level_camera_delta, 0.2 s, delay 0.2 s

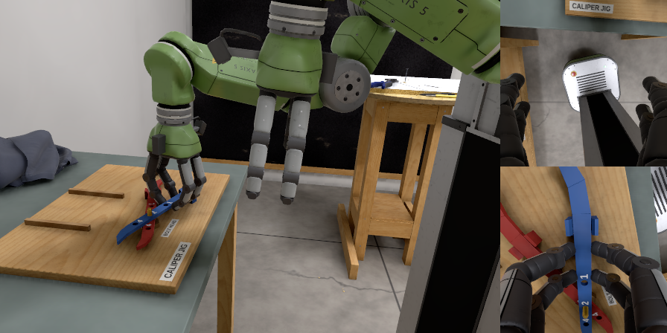R -130 312 647, -2 100 1, 90 3 -44, 13, tips 18 -15 145, 18 14 146, -18 15 145, -18 -15 145. L 36 154 437, -8 99 9, 10 -9 99, 126, tips 18 74 147, 18 -74 147, -18 -74 147, -18 74 147. Base. Camera 349, 1 35 94, 100 -4 0

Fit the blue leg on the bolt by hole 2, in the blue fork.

R501502500500500500503t500499499i500502500m500502500r500499500 L499500500 B500500500
